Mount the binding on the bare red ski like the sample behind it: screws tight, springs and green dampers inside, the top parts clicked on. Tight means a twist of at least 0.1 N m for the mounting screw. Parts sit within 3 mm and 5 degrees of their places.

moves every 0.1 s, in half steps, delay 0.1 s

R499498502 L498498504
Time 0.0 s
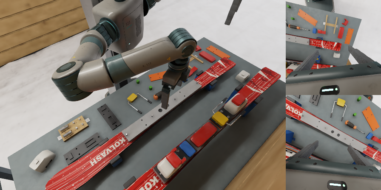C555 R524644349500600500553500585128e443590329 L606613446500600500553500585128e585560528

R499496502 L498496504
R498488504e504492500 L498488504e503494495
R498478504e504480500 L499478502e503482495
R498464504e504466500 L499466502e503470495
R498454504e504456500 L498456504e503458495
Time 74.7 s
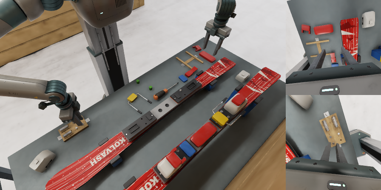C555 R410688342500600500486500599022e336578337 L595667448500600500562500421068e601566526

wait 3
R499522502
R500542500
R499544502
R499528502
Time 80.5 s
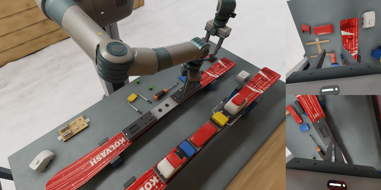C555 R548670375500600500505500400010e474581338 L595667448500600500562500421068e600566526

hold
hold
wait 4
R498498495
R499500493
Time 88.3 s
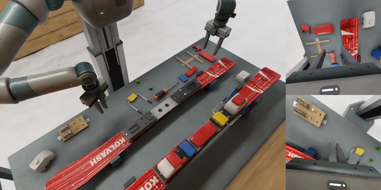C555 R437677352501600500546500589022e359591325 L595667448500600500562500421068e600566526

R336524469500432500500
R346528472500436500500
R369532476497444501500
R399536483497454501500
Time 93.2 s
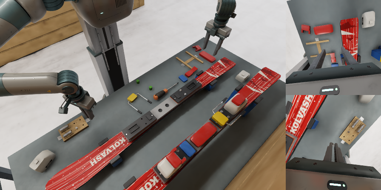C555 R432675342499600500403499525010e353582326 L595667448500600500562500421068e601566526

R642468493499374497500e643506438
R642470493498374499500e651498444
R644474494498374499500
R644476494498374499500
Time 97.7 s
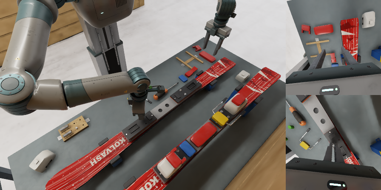C555 R490672339500600500494500400010e412582313 L595667448500600500562500421068e600566526

R497506501
hold
hold
hold
R497508501
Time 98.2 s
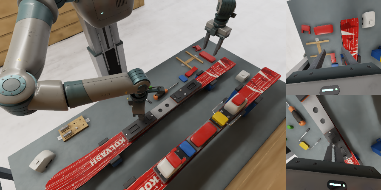C555 R490673339500600500494500400010e412583313 L595667448500600500562500421068e600566526

R497518501501508498500
R497522501501548498500e503516504
R499516502500596500500
R499508502500632500500
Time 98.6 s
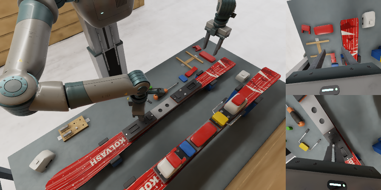C555 R490676339500600500481500402010e412585313 L595667448500600500562500421068e600566526

R497504501500646500500
R498502499501650498500
R498502499500652500500
R500502500500652500500
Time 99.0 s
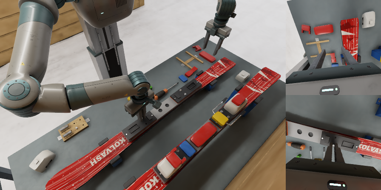C555 R490676339500600500421500438010e411589314 L595667448500600500562500421068e600566526

R500502500500654500500
R500502500500654500500e495534511
R500502500500654500500
R498502499500652500500
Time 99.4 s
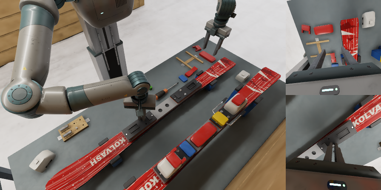C555 R490677339500600500402500521010e409595316 L595667448500600500562500421068e600566526

R499502497500652500500
R499502497500652500500e495534513
R499502497500654500500
R499502497500654500500
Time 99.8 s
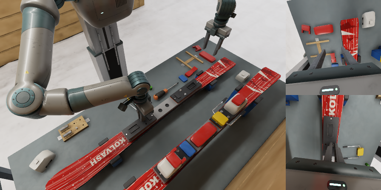C555 R490677339500600500452500588010e408601318 L595667448500600500562500421068e600566526

R499502497500654500500
R499502497501652498500
R499502497501652498500e495538518
R499502497501652498500
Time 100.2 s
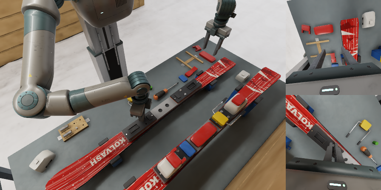C555 R490677339500600500547500588010e407609321 L595667448500600500562500421068e601566526

R499502497500654500500
R497502496500654500500
R497502496500654500500
R496502498498652499500e498544526
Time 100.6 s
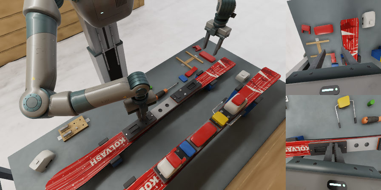C555 R490677339500600501595500531010e407614324 L595667448500600500562500421068e600566526

R496502498498644499500
R496502498498604499500
R498502499500558500500
hold
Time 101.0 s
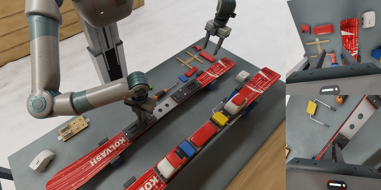C555 R490677339500600500589500454010e406620328 L595667448500600500562500421068e600566526

hold
hold
hold
R499502497500500500510
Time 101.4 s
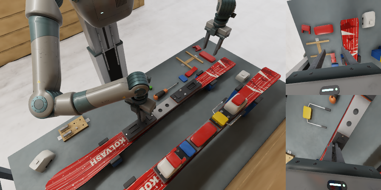C555 R490677339500600500584500445010e406621329 L595667448500600500562500421068e601566526

hold
R498500499
hold
R496490500
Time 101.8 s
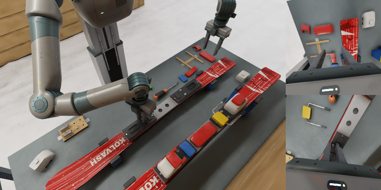C555 R490677339500600500583501445020e407622329 L595668448500600500562500421068e600566526

R496474500
R478466500498486499500
R443468498498464499500
R401480497500438500500
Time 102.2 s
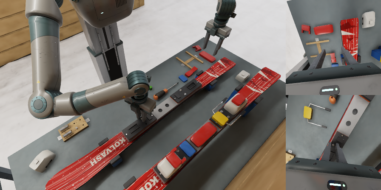C555 R489673339500600500585500448020e404619327 L595667448500600500562500421068e600566526

R368492496500418500500
R347500497500406500500
R340504498500400500500
R338508497502398501500e340422507
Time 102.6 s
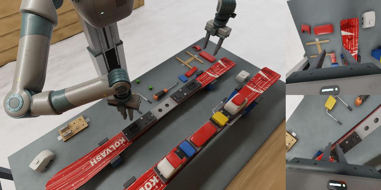C555 R471672338500600499599500484020e387614326 L595667448500600500562500421068e600566526

R340512498502396501500
R341514496502396501500
R340518498502396501500
R340522498500398500500
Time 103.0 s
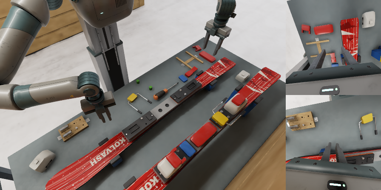C555 R445674337501600500591500542020e360601328 L595667448500600500562500421068e600566526

R341526496500398500500
R350530496499402502500
R363534496499408502500
R389540498500420500500
